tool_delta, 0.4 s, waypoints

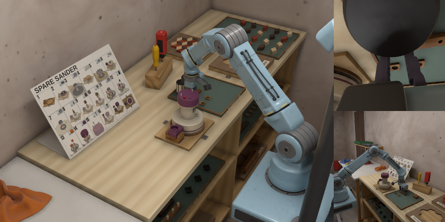R 97 1095 1594, 0 100 0, 54 0 84, 21. Base. Camera 1948, -1 60 80, 100 1 0

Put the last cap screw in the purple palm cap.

R500499500500501500480
